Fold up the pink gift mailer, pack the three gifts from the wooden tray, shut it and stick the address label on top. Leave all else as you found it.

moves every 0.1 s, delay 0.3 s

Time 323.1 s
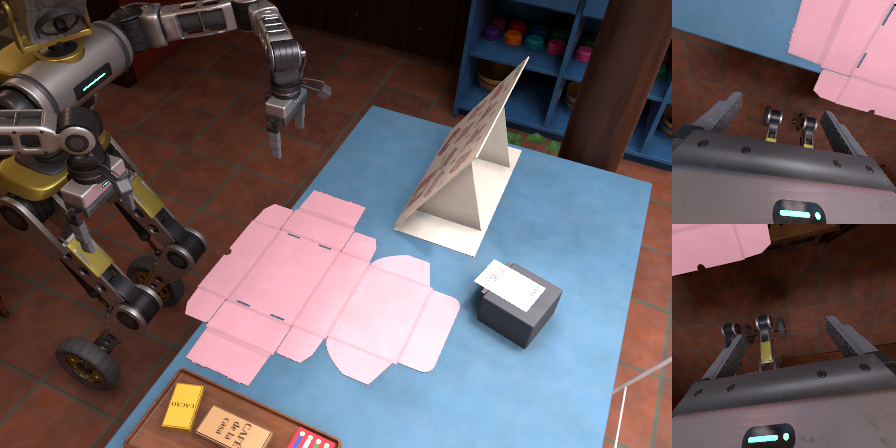C544 R397708457500600500461500408110e326646444 L473723543500600500461500408110e450677611

hold
R500498500 L500498500
R500493500e500493500 L500493500e500493500
R500485500e500484500 L500485500e500485500
R500479500e500479500 L500478500e500479500
R500475500e500478501 L500474500e500477500
R500475500e500478501 L500475500e500477499
R500477500e500479500 L500478500e500478500
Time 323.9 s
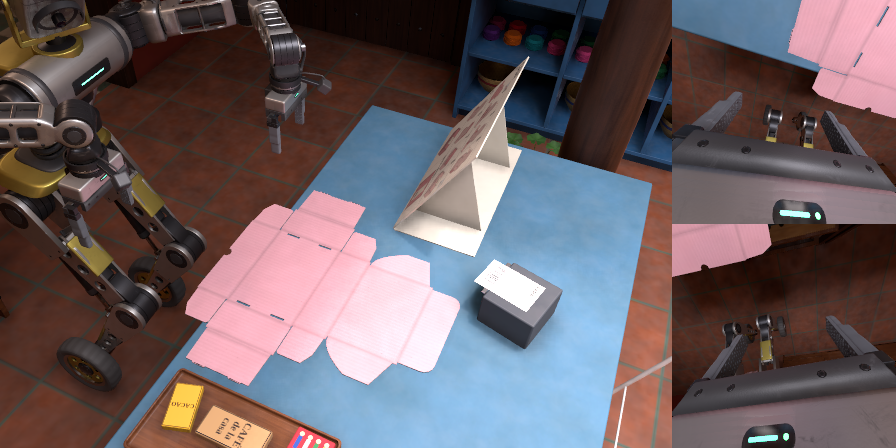C544 R397704457500600500461500408110e326643444 L473718543500600500461500408110e450674611

R500478500e500479500 L500479500e500479500
R500480500e500479500 L500479500e500479500
R500479500e500479500 L500479500e500479500
R500479500e500479500 L500480500e500479500
R500481500e500479500 L500481500e500480500
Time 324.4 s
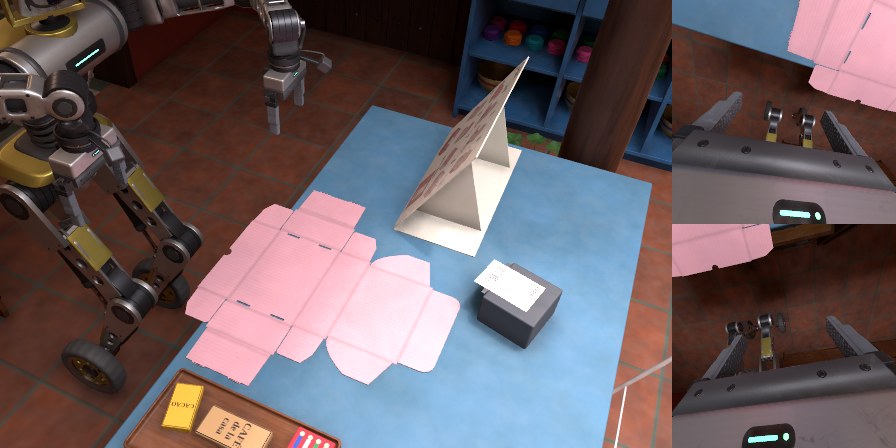C544 R397692457500600500461500408110e326631444 L473707543500600500461500408110e450662611

R500481500e500479500 L500480500e500480500
R500482500e500480499 L500482500e500480500
R500487500e501483498 L500487500e500483501
R500495500e501491499
hold
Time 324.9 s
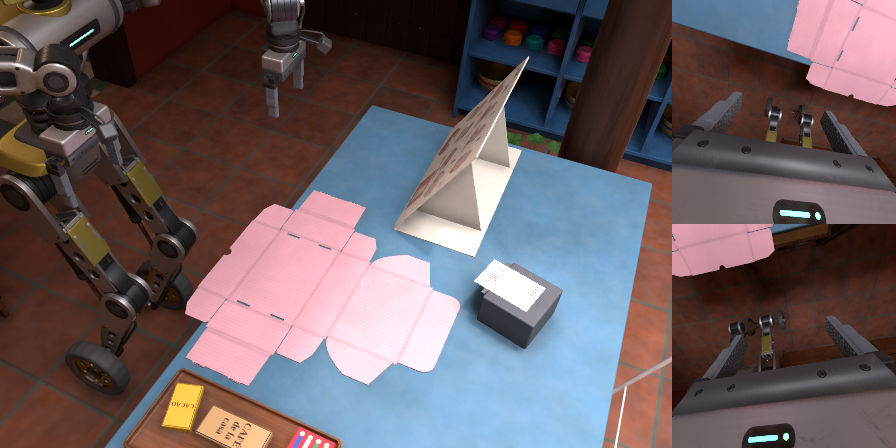C544 R397680457500600500461500408110e326620444 L473695543500600500461500408110e450651611

L500500500
hold
hold
B501500500
B507500500
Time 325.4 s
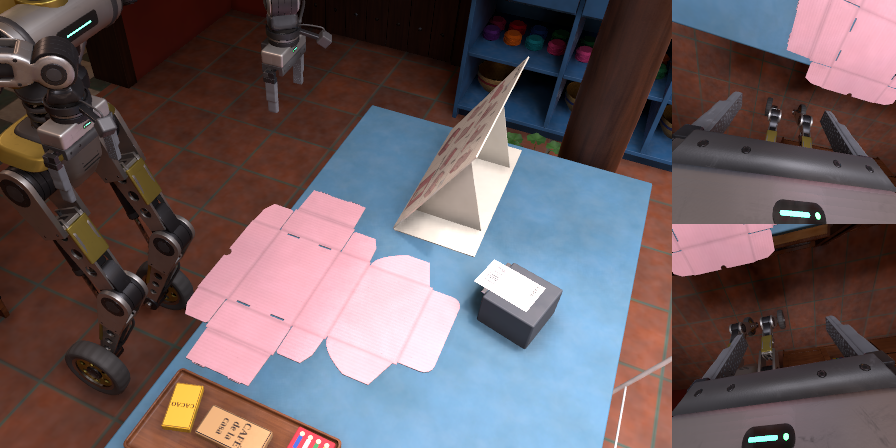C544 R397678457500600500461500408110e326615444 L473693543500600500461500408110e450646611

B519500500
B533500499
B545500499
B554500499
B559500498
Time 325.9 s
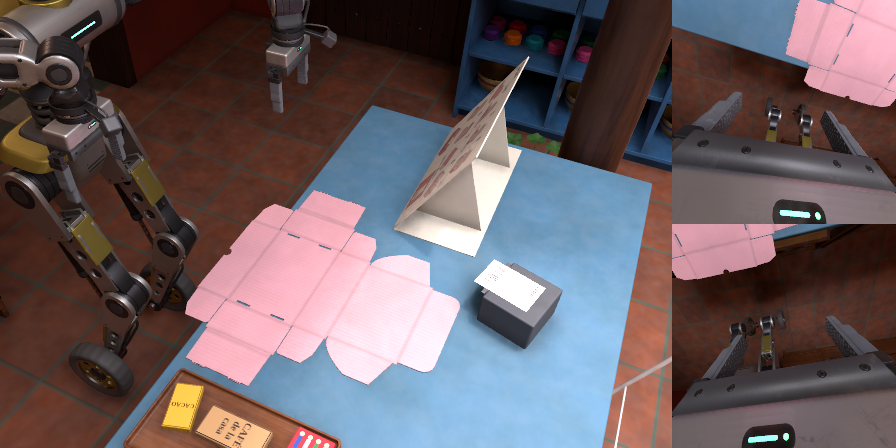C544 R401677456500600500461500408110e329615443 L478692541500600500461500408110e453646610

B562500498
B561500499
B558500499
B551500499
B541500499
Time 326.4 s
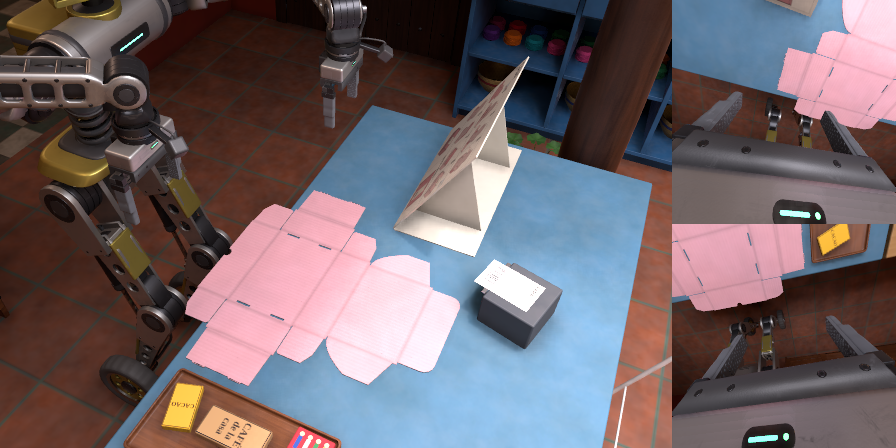C544 R429678443500600500460500408110e355615431 L506692528500600500461500408110e480646598

B528500499
B515500499
hold
hold
hold
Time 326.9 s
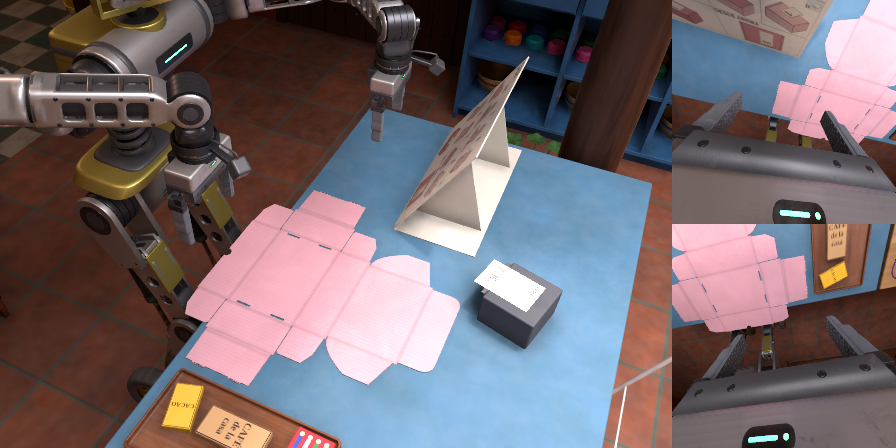C544 R450678434500600500460500408110e378615422 L527693519499600500460500408110e503646587

hold
hold
hold
hold
hold
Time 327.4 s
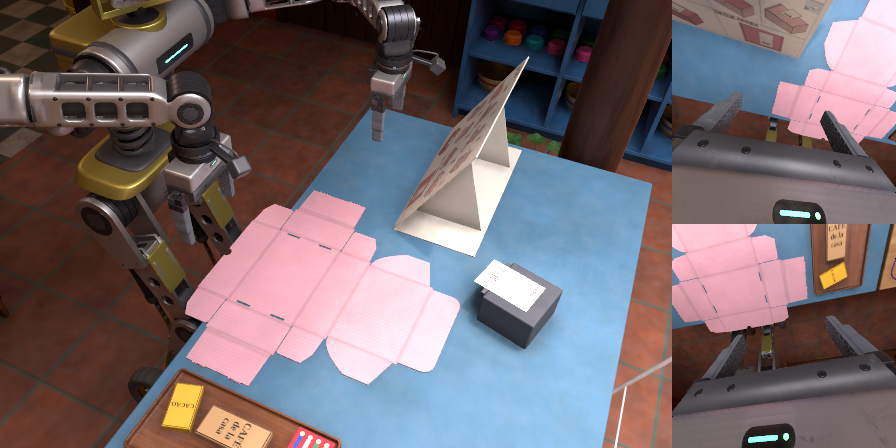C544 R449678434500600500460500408110e379615421 L527692519500600500460500408110e504646587

R500501501501502500500
R500501503503505499500
R500502506506508498500e495502499
R501502508509512497500e493502500
R502502510511515497500e492504499
R503502512514519497500e491505498
R504501514517523497500e489506498
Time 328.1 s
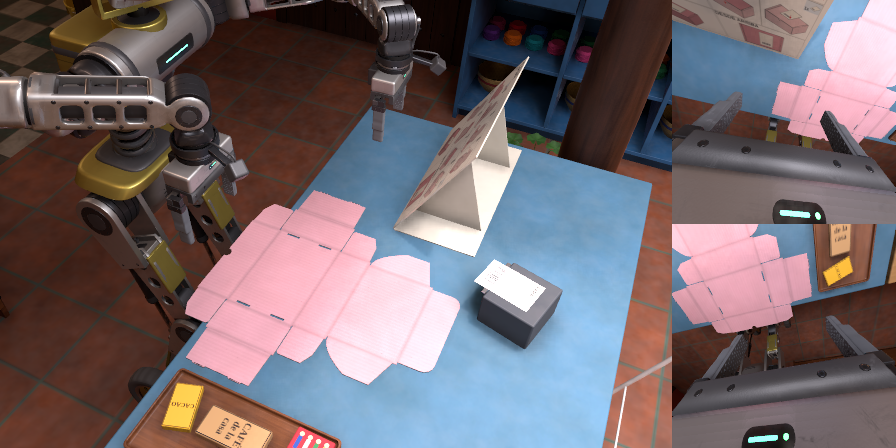C544 R450678435502600505454505411110e378616421 L527692519500600500460500408110e504646587

R506499516520526497500e487508498
R509497516522529498500e486510497
R511494516526532499500e486511497
R514491515529535500500e485512497
R517487512533538502500e485515496
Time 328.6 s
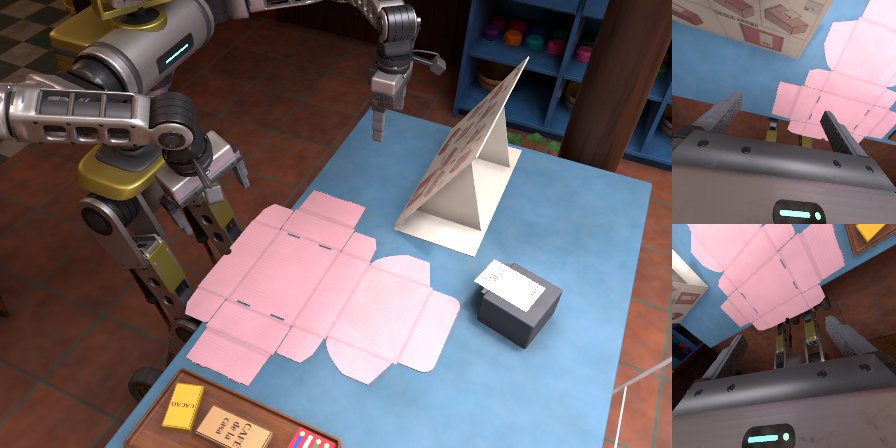C544 R451679442514595529426530440110e372619420 L527692519500600500460500408110e504646587

R519484508537539505500e485516496
R521481503541540507500e486518496
R523480497544540509500e486520496
R523480490548540512500
R523483482553539514500
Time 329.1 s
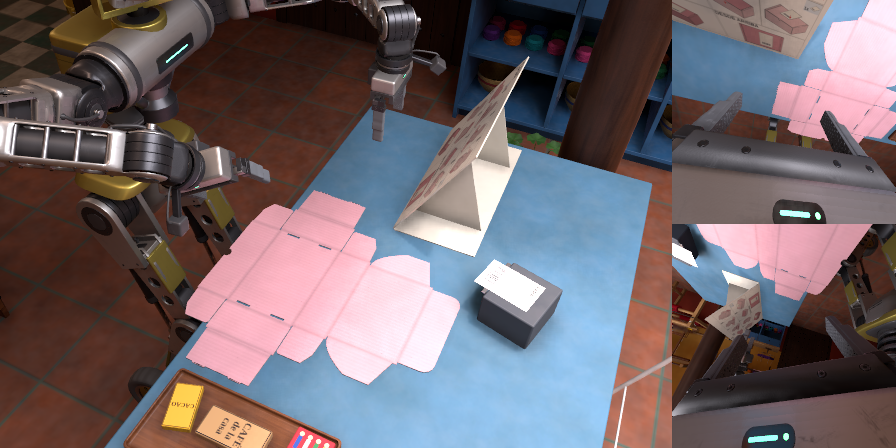C544 R459673449542569559410538520110e365626418 L527692519500600500460500408110e504646587

R523487475557538516500
R522494469561536518500e493526495
R520503465564534520500e493527495
R517514465566532521500e498528495
R515526467568529522500e500526495
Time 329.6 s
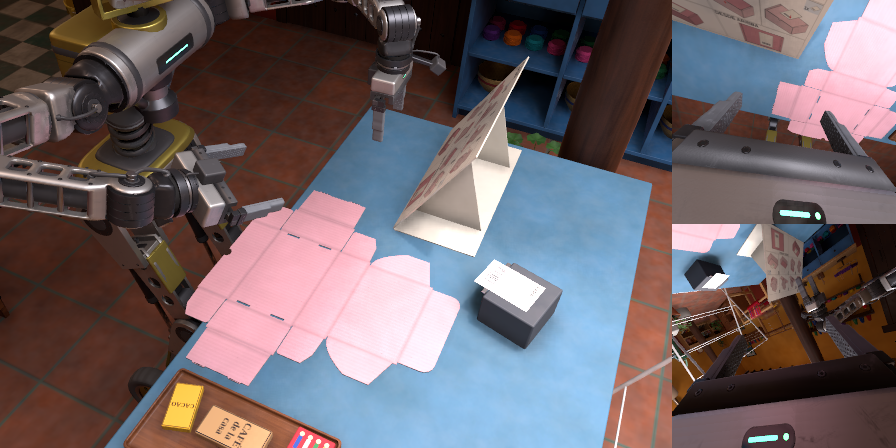C544 R471664444574530560446475580110e359636416 L527692519500600500460500408110e504646587

R512537472569527523500e503526495
R509548479569526525500e505525495
R506556490569524526500e508524495
R502563501568523528500
R498567512565523530500
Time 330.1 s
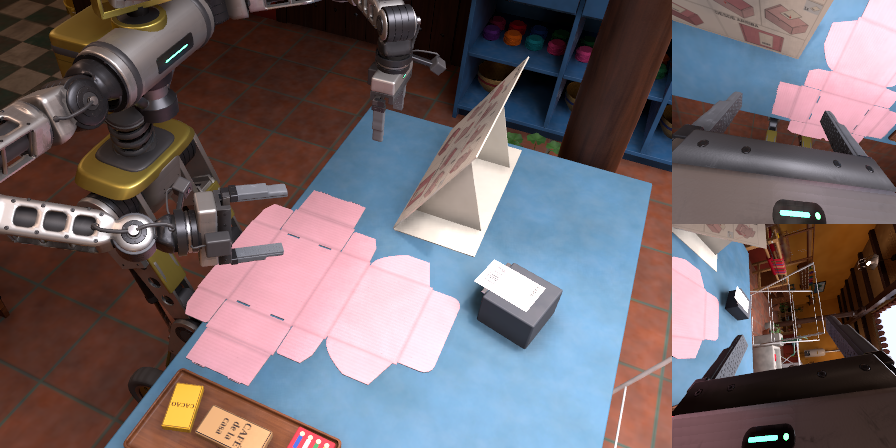C544 R481674424597511524513401491110e358651414 L527692519500600500460500408110e504646587

R493569523561523533500e515521495
R488568530554522537500e519517494
R485559529542520537500e522514495
R482550525530516536500e522514496
R481538517518512533500e522508496
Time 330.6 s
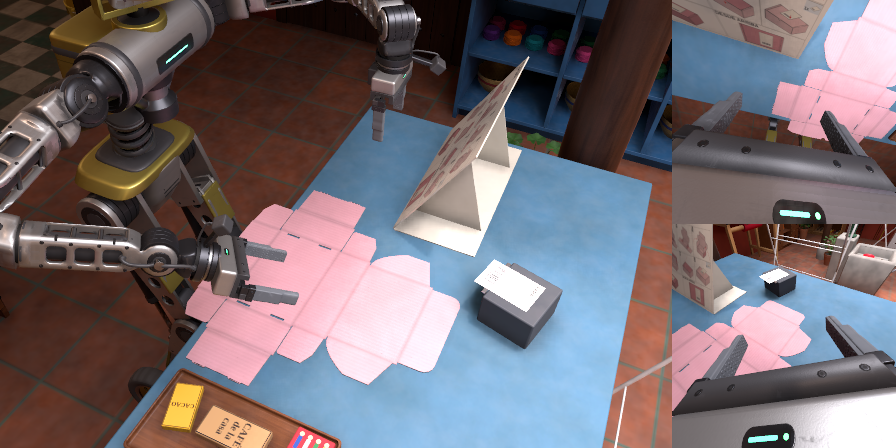C544 R481708427589544513519491402110e363663411 L527692519500600500460500408110e504646587

R483527508509508529500
R486518500502506525500
R487513494498504522500
R489507489496503519500e518500498
R489503488494502517500e517497498
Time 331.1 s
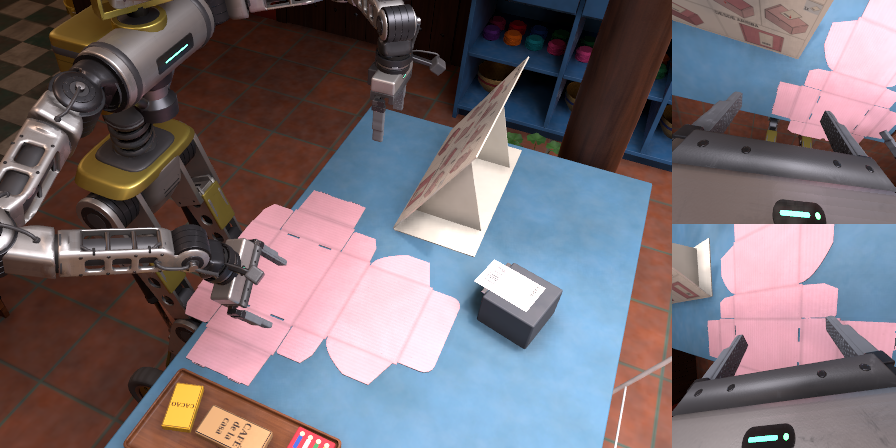C544 R472732438553581523478539410110e375669409 L527692519500600500460500408110e504646587

R490499487493502515500e516498499
R491497487494501514500e515498499
R492496487494501512500
R493495488494501511500
R494494490495501509500
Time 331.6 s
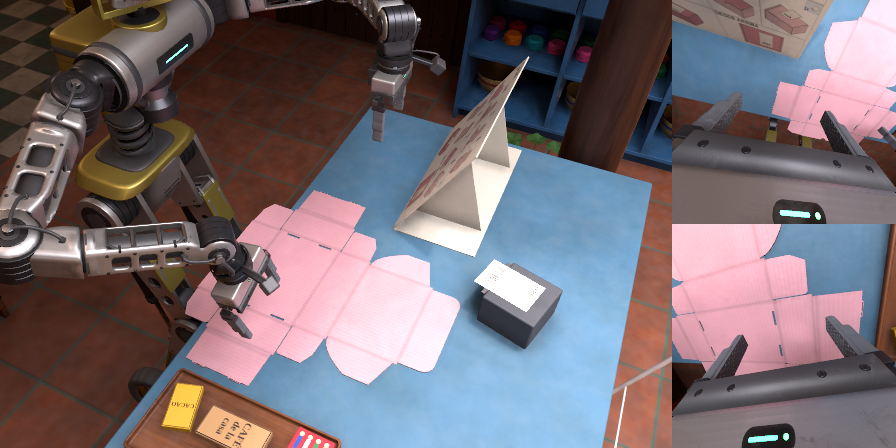C544 R466735433523596513462521410110e384669408 L527692519500600500460500408110e504646587

R495494492496501507500
R496495494496501506500
R497496495497501505500
R498498496498501503500
R499499498
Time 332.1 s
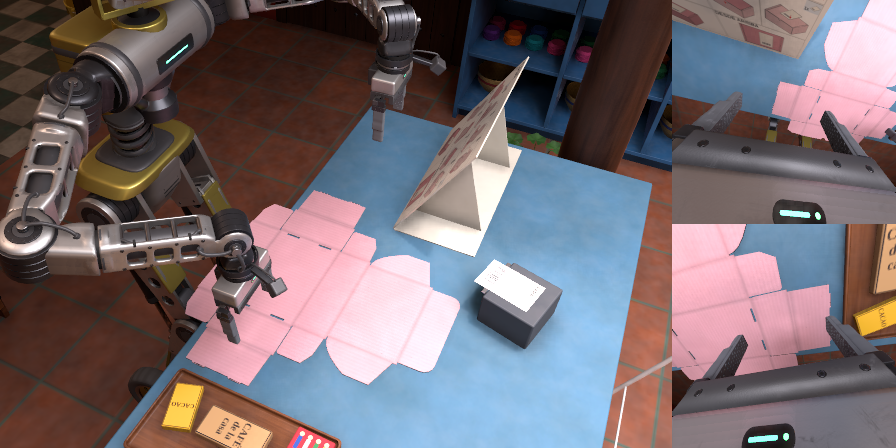C544 R462732427505600503458505410110e390668408 L527692519500600500460500408110e504646587

hold
hold
L492512498
L484525495500501500500
L478536493
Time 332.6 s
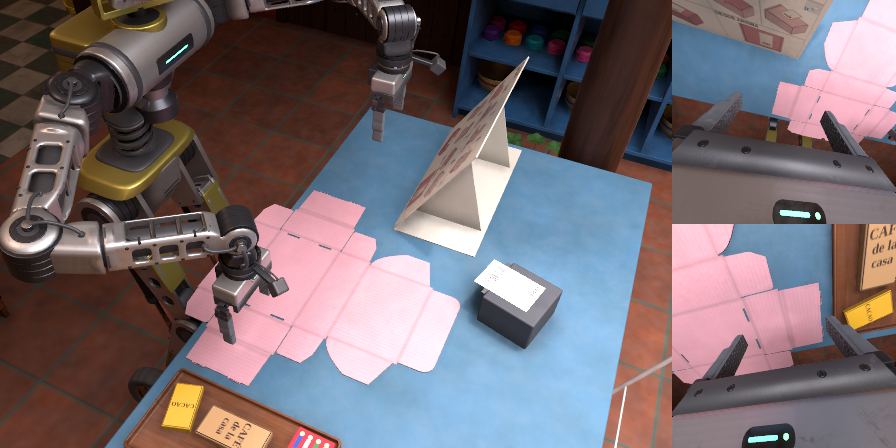C544 R461731425500600500456500410110e392668408 L527692519500600500460500408110e504646587

L476540492500501500500
L474542491
L473542491499502500500e501516495
L473542492
L474541492
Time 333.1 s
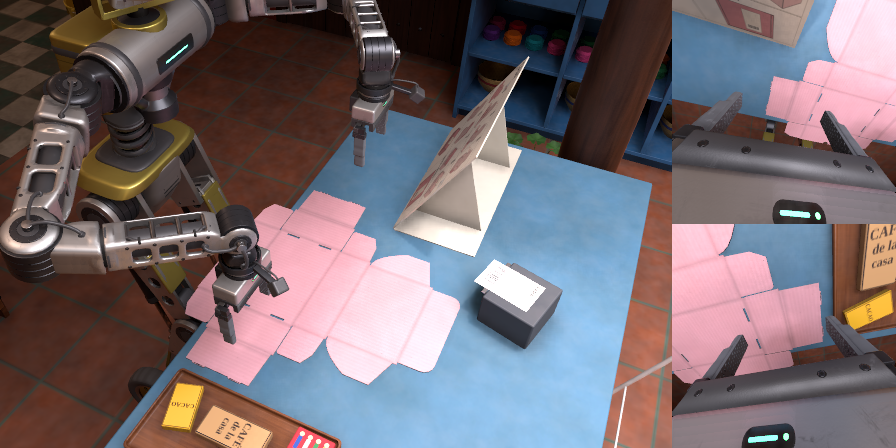C544 R461731425500600500457500410110e392668408 L517708516500600500459500409110e505653587

L478535493500501500500
L484525495
L491513497
hold
hold
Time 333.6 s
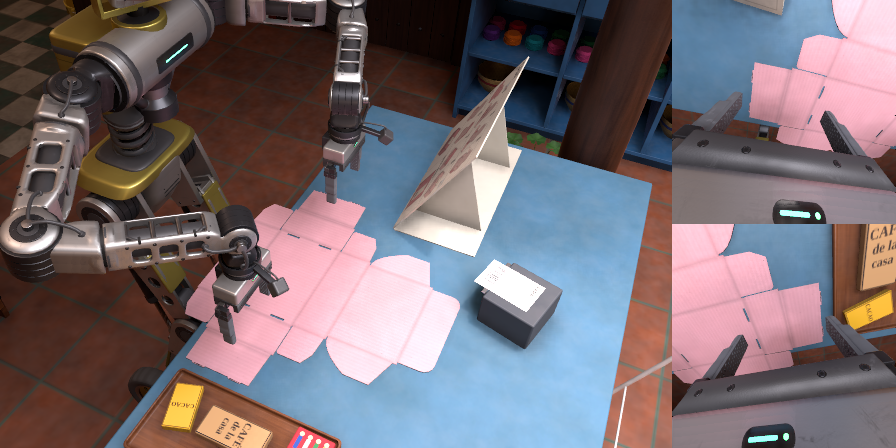C544 R461731425500600500456500410110e392668408 L504729511500600500457500410110e505663583

hold
R507509495500500501473 L502507487500500500480
R515518490499500501460 L503514472500500500460
R520524487499500501460 L503520460500500500464
R521525486499500500460 L503522456500500500460e490511454
R522526486499500500460 L503523454500500500470
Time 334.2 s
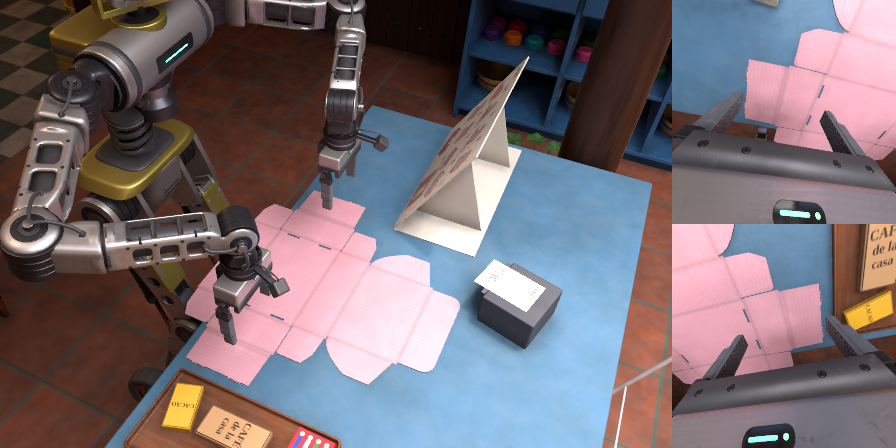C544 R462731425500600500456500410110e393668408 L503731511500600500457500410109e505665580

R521526486499500500462 L504523453500500500470
R518526489499500500500 L504524454
R513526493 L503524458499500499500
R507523497 L502523473
R502519500e506505503 L501522489
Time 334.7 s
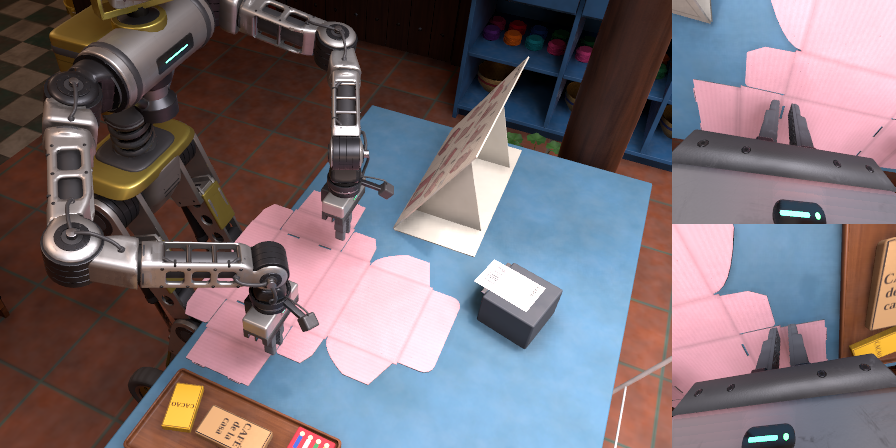C544 R474746418499600499457498410000e404675411 L505744486499600501457500410000e498673556

R503511506 L501519498
R505502509 L501514500
R504499509501499499500 L501509499
R502495503503500499500 L501510499
R502490504506500498500
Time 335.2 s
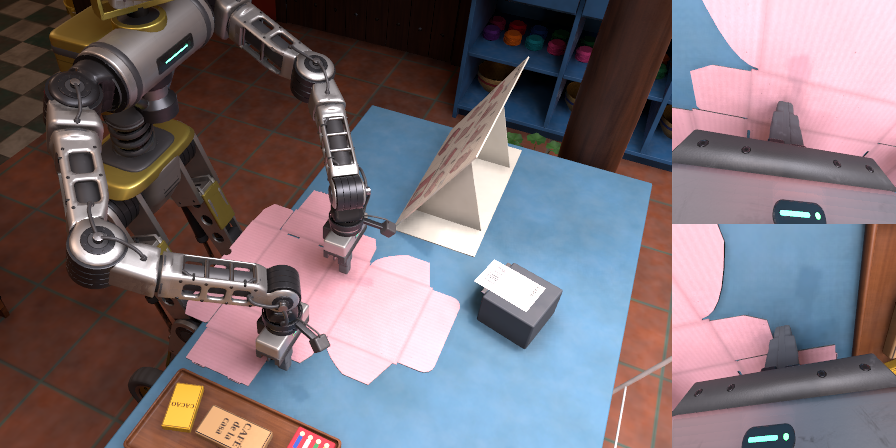C544 R477756416498600498456497410000e410679414 L506755474500600500457500410000e488680541

R503486505507499497500
R504483508509499496500
R506481511511500495500
R508483516512500495500
R511487521512500495500
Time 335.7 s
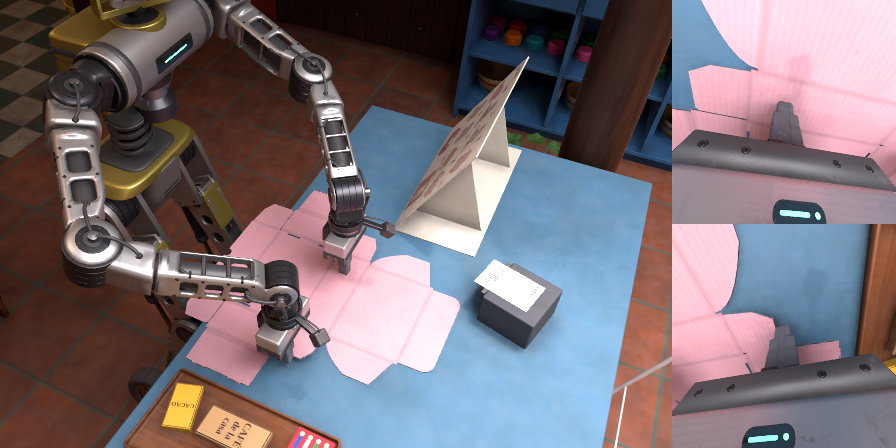C544 R478753418501600502456502410000e408678413 L506756474500600501457501410000e487680540

R513494527511499495500
R515500529510499496500
R515502528508500496500
R515505527506500497500 L501508500
R513511526e513505506 L502498502
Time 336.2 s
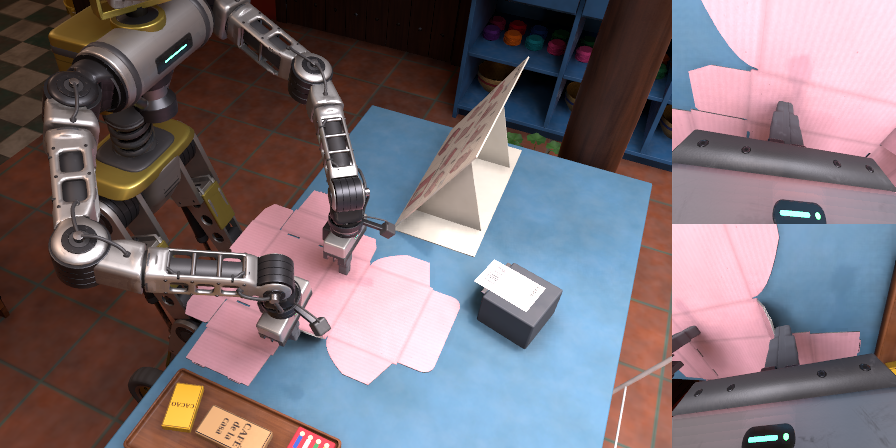C544 R482745426510597521458524412000e406677412 L506756474500600500457500410000e487680540

R512517523498500501500 L505487507
R509519518492500503500 L513484525e524485528
R506521513489500505500 L521488544501500499500e529487544
R503521507489500506500 L526494555e527492551
R501518502490501505500 L526497554501500500500e521494550
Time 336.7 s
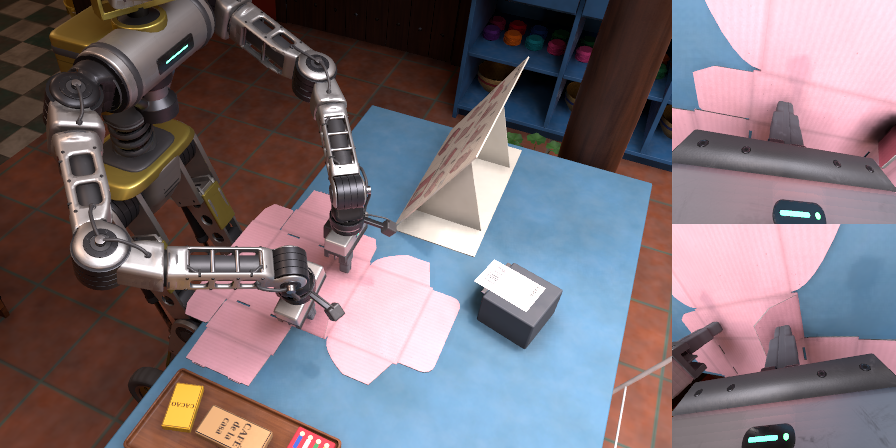C544 R489749440513595528459531414000e412681416 L506754475500600500457500410000e490679543

R499515500494500503500 L521503544
R499515500498500502500 L515512531
L509517516
L503518504502500500500
L498512494
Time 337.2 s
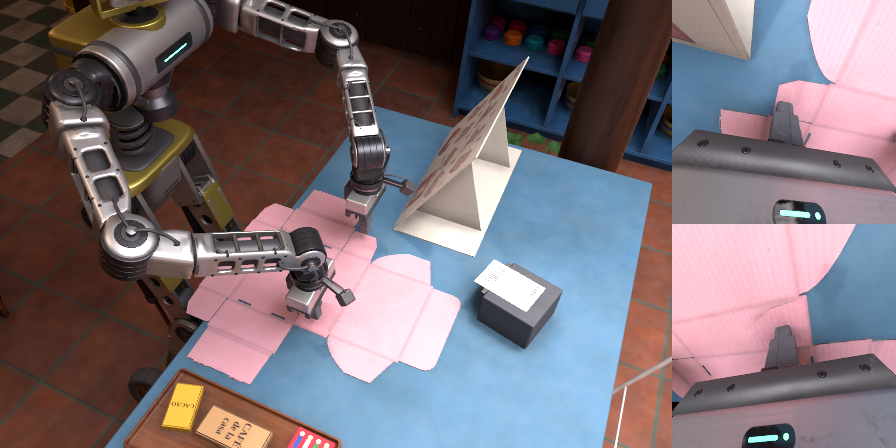C544 R491755444506599511457513411000e420682420 L518750501502600501457502410000e502675567

L496504489500500500500
L498498491498500501500
L499495494496500502500
L499489493494501503500
L498485492493501504500
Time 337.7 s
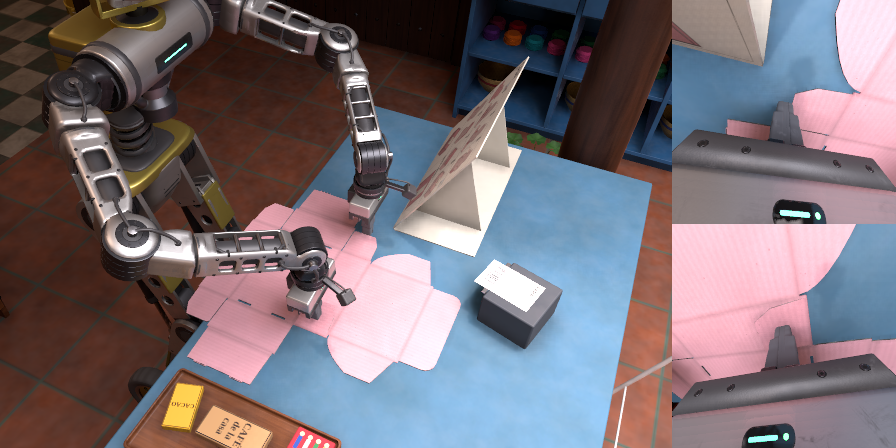C544 R491755444506599511457512410000e421682420 L519756504502600503457503410000e501678568

L497482489491500504500
L495482486489500505500
L493483481488500506500e502497509
L490487476488500506500e501499503
L487494471489500506500e499503495
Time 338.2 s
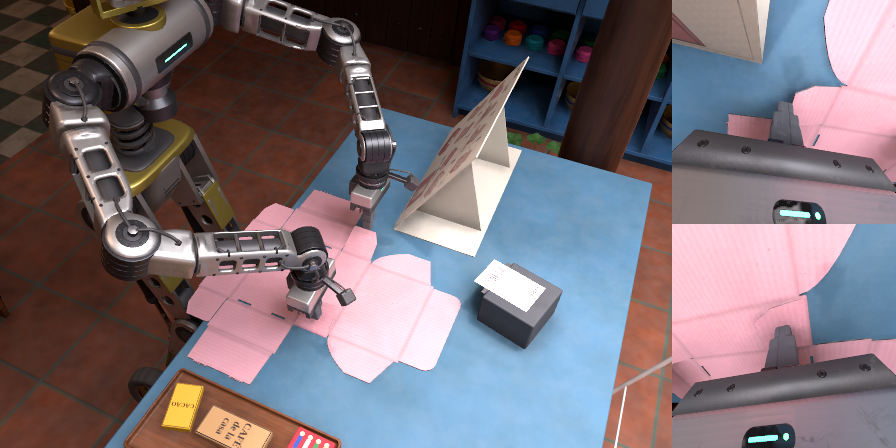C544 R491755444506599511457512411000e421682420 L519752503498600496457495410000e502676573

L486501468490501505500
L487503470492500504500
L488506472494500503500
L488511473498500502500
L490517476502500499500
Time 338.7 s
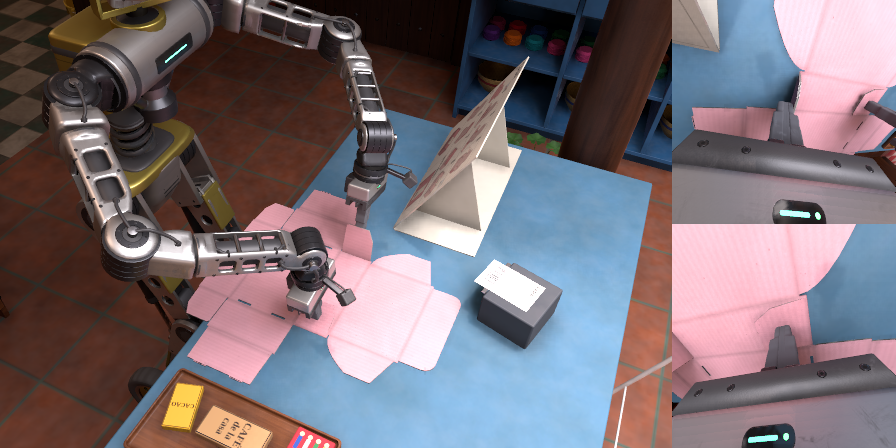C544 R491755444506599511457512411000e421682420 L513744491488596475458472413000e502677573

L492521481507500497500
L495523486511500495500
L498519492512500494500
R500514501 L501514497510500495500
R502512502 L504510500506500497500
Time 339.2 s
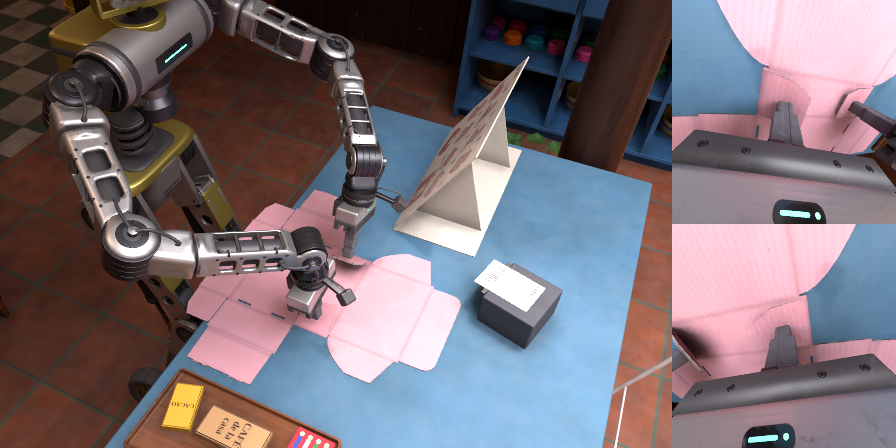C544 R491755444506599511457512411000e421682420 L507751478488596475458472413000e498681560

R506510503 L507510501
R510510505 L512510503
R513508506 L514508504499500500500
R508498504505500498500 L511498504496499502500
R503486501509499496500 L507486505493499504500e513492520
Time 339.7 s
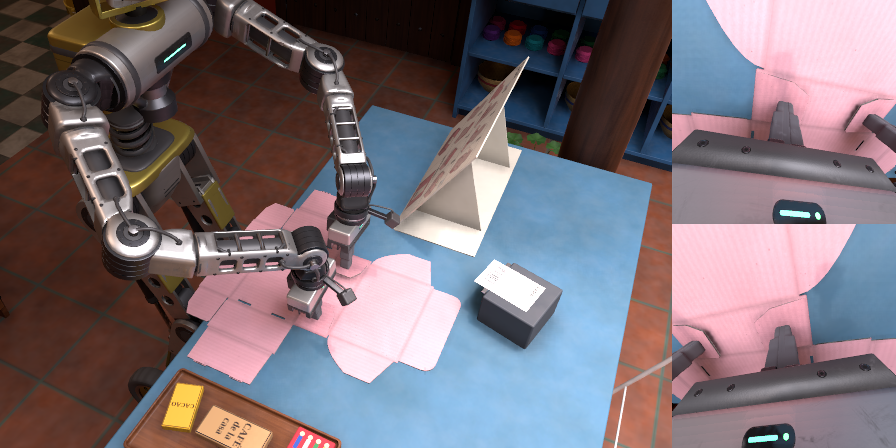C544 R491755444505599510457512411000e422682421 L506754477495599489457488411000e493681550

R497474493 L505474508494500503500e515485523
R493469486 L506469514e513485523
R491472481497500501500 L509472518503500498500e510484517
R490475480494501503500 L510475520507500497500e507482511
R488478488492501504500 L502478517508500496500e505483506
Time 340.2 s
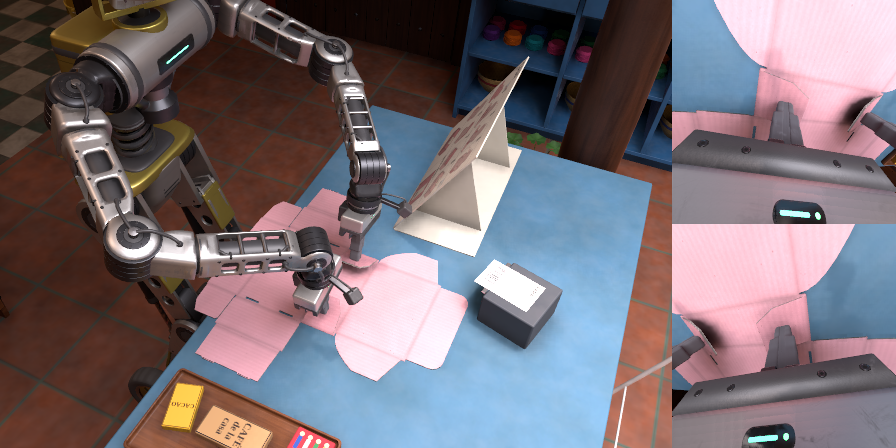C544 R494749444508598518458520411000e421681419 L511749479491598482458480412000e498678557

R484483497492500504500 L492483514508500496500e504483503
R476490507 L480490514e504490510
R471494513 L472494515e505495515
R479497510500500501500 L480497511
L493500504
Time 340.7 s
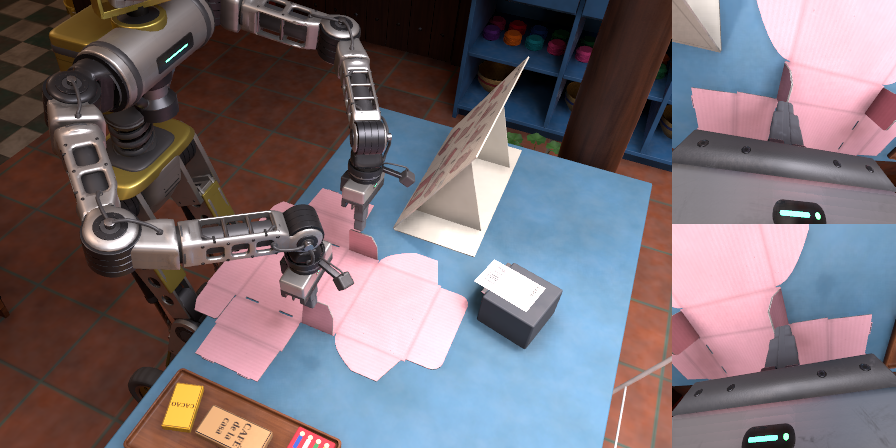C544 R488736437504600508457509410000e416673415 L512736488497600492457491410000e502669563

hold
hold
L499500500
hold
R493504500499500500500 L494503500501500500500
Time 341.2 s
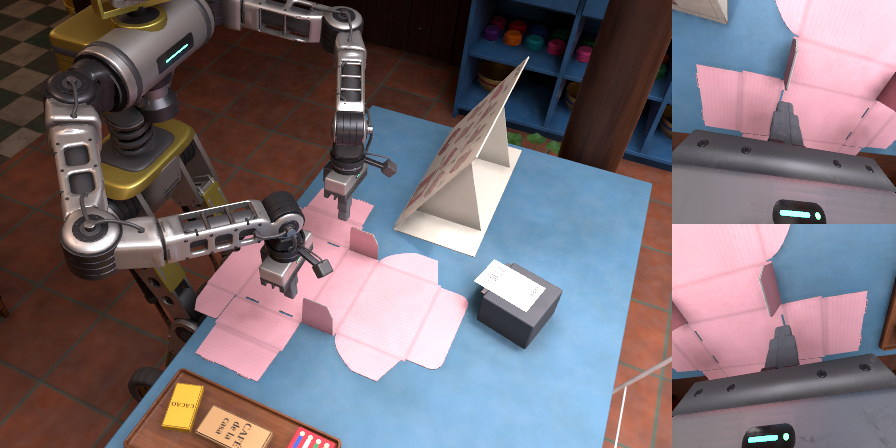C544 R480734441503600506457507410000e411672413 L505734493497600493457493410000e503667567

R479508500 L484507502
R465512499498500501500 L472511504501500499500
R458515499497500501500 L464514506502500499500
R455516500498500501500 L460516506502500499500
R454517499498500502500 L459516506502500499500e497507493
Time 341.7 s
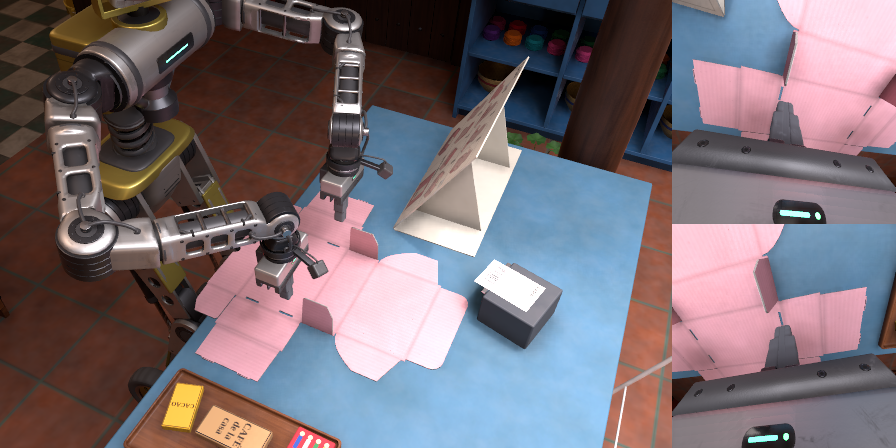C544 R476736441503600506457506410000e408672412 L502736493497600494457493410000e503668567

R454516499498501502500 L458516506e496508490
R454516499497501502500 L458516506502501500500e495510489
R458518499 L460517506502501500500e494510487
R465520500498500501500 L464518506502500499500e493512487
R475522501 L474519504e493513490
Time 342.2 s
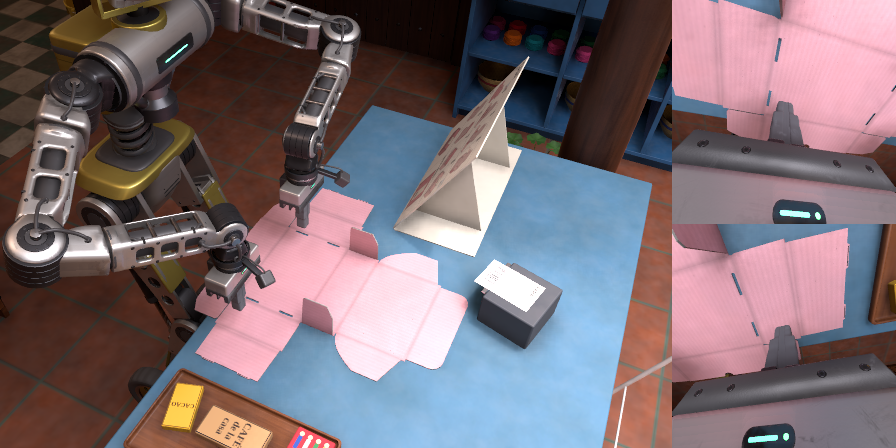C544 R452744440500600501456501410000e389672409 L481744496499600497457497410000e502672565

R489522501 L487519502
R500517503 L497518500
R505508508 L500515500
R504500508 L501510500
R503497505502500499500 L501509500
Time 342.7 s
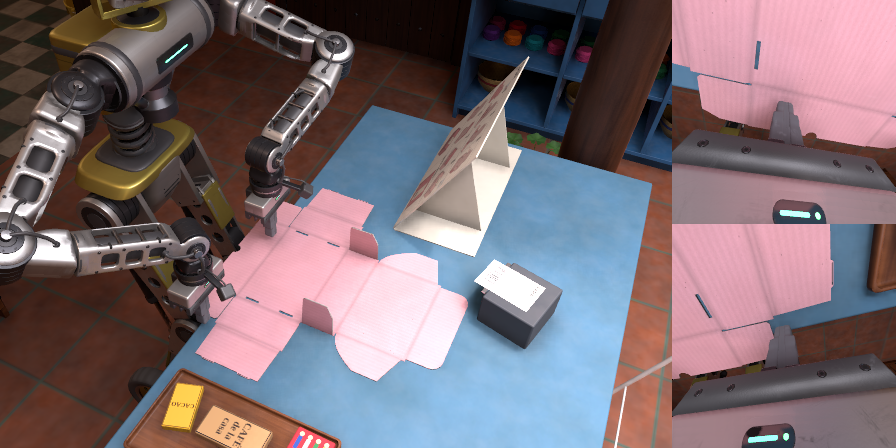C544 R436754440499600498456497410000e379672409 L465752498500600500456500410000e498678559

R502492503505500498500 L501510500
R502487504506499497500
R503484506508499496500
R505481509510500496500
R507481513511500495500
